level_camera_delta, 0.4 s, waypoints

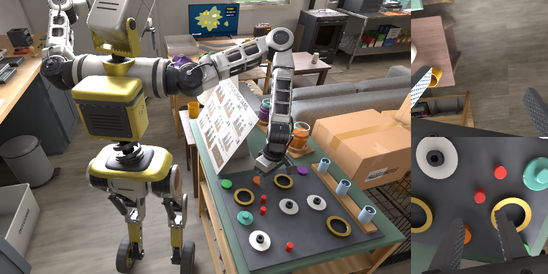R 217 631 556, 0 100 0, -78 1 -62, 37. L -302 374 1177, 0 100 0, -99 0 11, 110. Base. Camera 1530, 0 62 78, 100 -1 0

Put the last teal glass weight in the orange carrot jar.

R432547414499500500500 L500500500500500500500 B500500500
